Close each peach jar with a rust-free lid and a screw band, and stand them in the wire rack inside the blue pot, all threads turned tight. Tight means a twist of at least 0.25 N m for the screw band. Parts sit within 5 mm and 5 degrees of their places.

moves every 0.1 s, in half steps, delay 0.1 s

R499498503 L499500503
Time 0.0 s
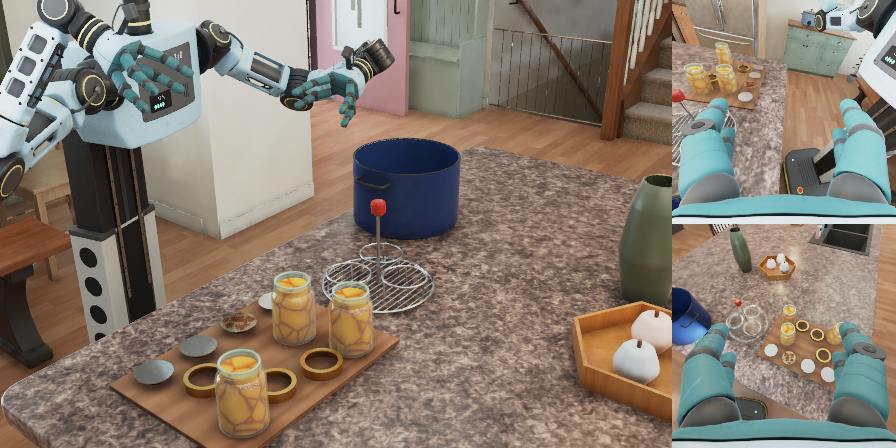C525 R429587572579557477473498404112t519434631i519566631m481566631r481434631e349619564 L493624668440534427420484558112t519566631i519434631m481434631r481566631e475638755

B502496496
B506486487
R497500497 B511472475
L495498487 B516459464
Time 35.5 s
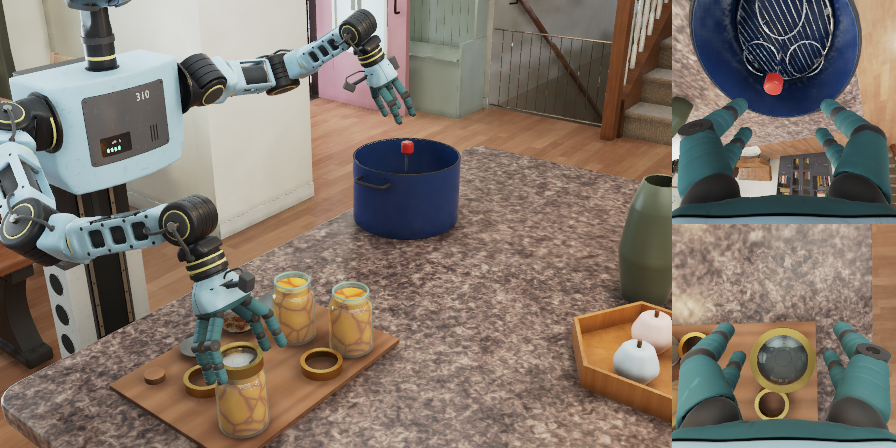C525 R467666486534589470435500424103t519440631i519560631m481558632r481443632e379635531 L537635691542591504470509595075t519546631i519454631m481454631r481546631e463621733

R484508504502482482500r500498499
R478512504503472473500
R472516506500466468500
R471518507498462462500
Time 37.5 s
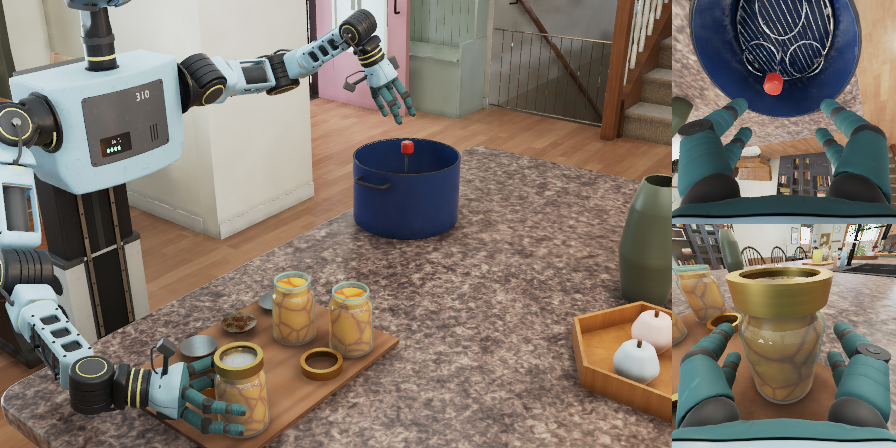C525 R463686489599515508508500400104t519440631i519560631m481560631r481440631e362660543 L537635691542591504470509595075t519546631i519454631m481454631r481546631e463621733

hold
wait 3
Rt500504500i500496500m500496500r500505500 Lt500501500i500499500m500499500r500501500
hold
Rt500504500i500496500m500496500
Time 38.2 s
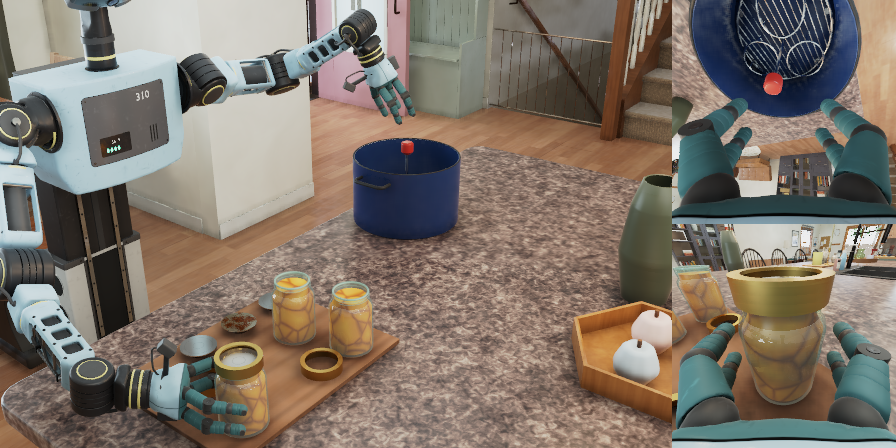C525 R463686489599514508508500400098t519443631i519557631m481557631r481443631e362660543 L537635691542591504470509595076t519546631i519454631m481454631r481546631e463621733

Rt500504500i500496500m500496500r500504500 Li500499500m500499500r500501500
Rt500504500i500496500m500496500r500504500
Rt500504500i500496500m500496500r500504500
Rt500504500i500496500m500496500r500504500
Rt500504500i500496500m500496500r500504500
Rt500504500i500496500m500496500r500504500
Rt500504500i500496500m500496500r500504500
Rt500504500i500496500m500496500r500504500
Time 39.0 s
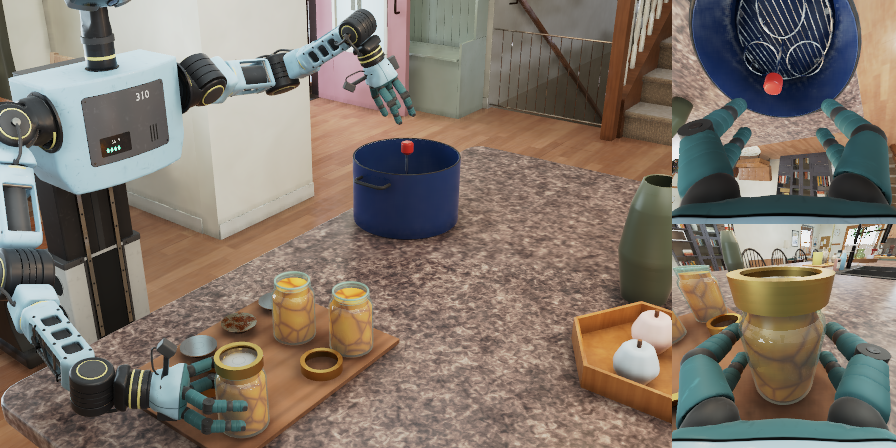C525 R463686489599514508508500400081t519452631i519549631m481549631r481452631e362660543 L537635691542591504470509595077t519547631i519453631m481453631r481547631e463621733

Rt500504500i500496500m500496500r500504500
Rt500499500i500496500m500496500r500504500
R496500500i500496500m500496500r500500499
Ri500496500m500496500r500499500
Ri500501500m500501500
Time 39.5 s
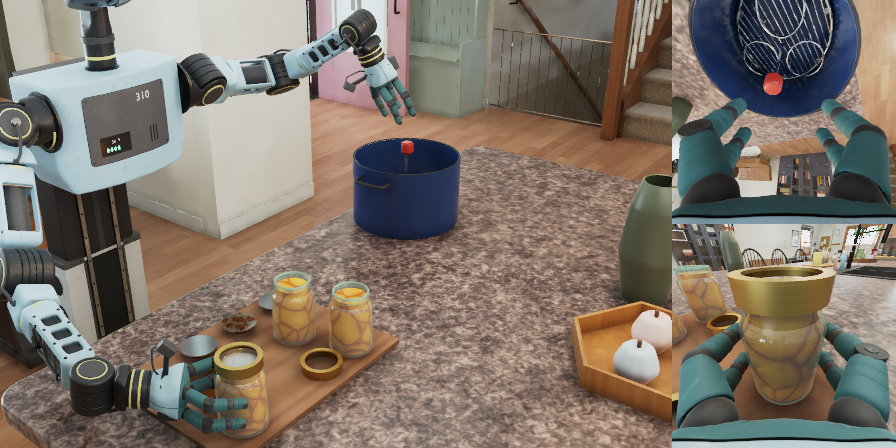C525 R463686489599514508508500400076t519452631i519544631m481545631r481453631e363660543 L537635691542591504470509595077t519547631i519453631m481453631r481547631e463621733

Rt500509500i500487500m500487500r500515500
Rt500520499i500472497m500472497r500531497
Rt500527497i500461492m500460492r500541492
Ri500462491m500461491
Ri500462491
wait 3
L487498490502502499500
L473500474503508503500
L453500450507516506500
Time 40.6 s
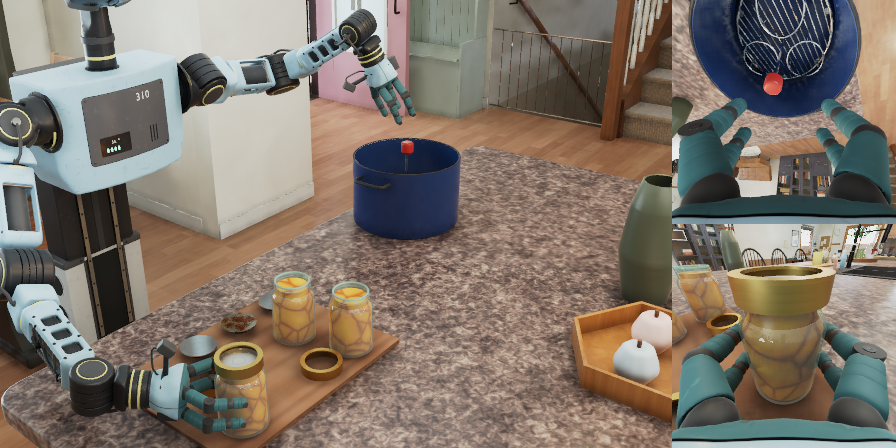C525 R463686489599515508508500400071t519456631i519543632m481543632r481456631e362661543 L537635691542591504471509595077t519547631i519453631m481453631r481547631e463621733

L434502425508522510500
L419504407511528513500
L409504398512532515500
L406504395510534515500
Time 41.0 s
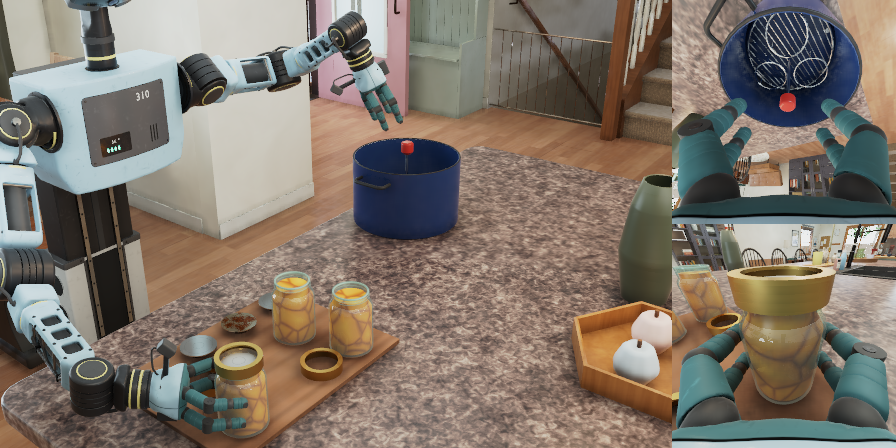C525 R463686489599514508508500400071t519456631i519543632m481543632r481456631e362661543 L527635679538592504483503598077t519547631i519453631m481453631r481547631e466617732

L405504393510534515500
L405506393508536516500
L404506391508536516500
L404506391508536516500e544424447
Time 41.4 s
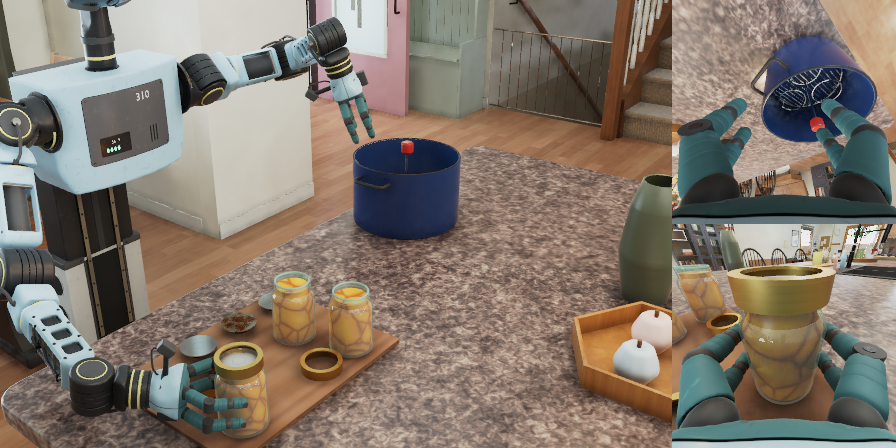C525 R463686489599514508508500400071t519456631i519542632m481543632r481456631e362661543 L512636661532595504502496600077t519547631i519453631m481453631r481547631e472608727

L404506391508536516500e542412437
R494486500 L405504393507536517500
R488462502 L403504394507536517500
R482440520498496501500 L403504394504536516500
